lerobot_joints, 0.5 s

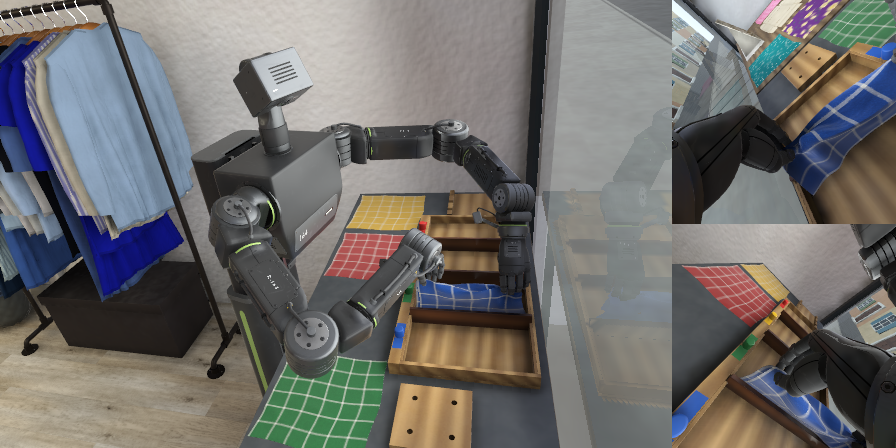R joints 62 30 -74 112 88 -63 -31, 376 39 144, -2 8 -100, -25 96 8, 1, tips 13 37 102, 17 49 104, 3 52 104, -10 48 102, -24 49 92. L joints 84 36 -95 85 102 -53 -33, 554 87 138, -2 9 -100, -25 96 9, 1, tips 13 -35 103, 17 -48 105, 3 -49 104, -11 -45 103, -24 -46 92. Torso joints 740. Base. Camera 734 -795 844, -50 71 -49, 86 49 -15
{"right_j1.pos": 61.7, "right_j2.pos": 30.3, "right_j3.pos": -73.8, "right_j4.pos": 112.4, "right_j5.pos": 88.1, "right_j6.pos": -62.9, "right_j7.pos": -31.3, "right_grip.pos": 2, "right_thumb_x.pos": 13.1, "right_thumb_y.pos": 36.6, "right_thumb_z.pos": 102.1, "right_index_x.pos": 17.4, "right_index_y.pos": 48.9, "right_index_z.pos": 104.2, "right_middle_x.pos": 3.5, "right_middle_y.pos": 52.2, "right_middle_z.pos": 104.4, "right_ring_x.pos": -10.4, "right_ring_y.pos": 47.7, "right_ring_z.pos": 102.0, "right_little_x.pos": -23.6, "right_little_y.pos": 48.8, "right_little_z.pos": 91.9, "left_j1.pos": 84.1, "left_j2.pos": 36.2, "left_j3.pos": -94.8, "left_j4.pos": 85.2, "left_j5.pos": 102.4, "left_j6.pos": -53.1, "left_j7.pos": -32.7, "left_grip.pos": 1, "left_thumb_x.pos": 13.0, "left_thumb_y.pos": -35.3, "left_thumb_z.pos": 102.9, "left_index_x.pos": 17.0, "left_index_y.pos": -48.2, "left_index_z.pos": 104.7, "left_middle_x.pos": 3.3, "left_middle_y.pos": -48.6, "left_middle_z.pos": 104.5, "left_ring_x.pos": -10.7, "left_ring_y.pos": -44.9, "left_ring_z.pos": 102.7, "left_little_x.pos": -23.5, "left_little_y.pos": -45.9, "left_little_z.pos": 91.9, "t1.pos": 739.9, "forward.pos": 0.0, "left.pos": 0.0, "turn_left.pos": 0.0}

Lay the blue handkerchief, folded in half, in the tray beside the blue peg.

{"right_j1.pos": 55.7, "right_j2.pos": 37.6, "right_j3.pos": -70.5, "right_j4.pos": 111.2, "right_j5.pos": 94.9, "right_j6.pos": -59.7, "right_j7.pos": -44.1, "right_grip.pos": 0, "right_thumb_x.pos": 13.5, "right_thumb_y.pos": 38.0, "right_thumb_z.pos": 102.0, "right_index_x.pos": 17.3, "right_index_y.pos": 47.0, "right_index_z.pos": 103.5, "right_middle_x.pos": 3.4, "right_middle_y.pos": 52.9, "right_middle_z.pos": 104.4, "right_ring_x.pos": -10.4, "right_ring_y.pos": 47.5, "right_ring_z.pos": 101.9, "right_little_x.pos": -23.5, "right_little_y.pos": 48.8, "right_little_z.pos": 91.9, "left_j1.pos": 84.5, "left_j2.pos": 27.2, "left_j3.pos": -97.0, "left_j4.pos": 78.5, "left_j5.pos": 99.3, "left_j6.pos": -55.6, "left_j7.pos": -28.6, "left_grip.pos": 0, "left_thumb_x.pos": 13.3, "left_thumb_y.pos": -39.1, "left_thumb_z.pos": 101.6, "left_index_x.pos": 16.9, "left_index_y.pos": -45.1, "left_index_z.pos": 103.7, "left_middle_x.pos": 3.3, "left_middle_y.pos": -47.0, "left_middle_z.pos": 103.9, "left_ring_x.pos": -10.7, "left_ring_y.pos": -44.7, "left_ring_z.pos": 102.6, "left_little_x.pos": -23.4, "left_little_y.pos": -45.9, "left_little_z.pos": 91.9, "t1.pos": 739.9, "forward.pos": 0.3, "left.pos": 0.1, "turn_left.pos": 0.0}
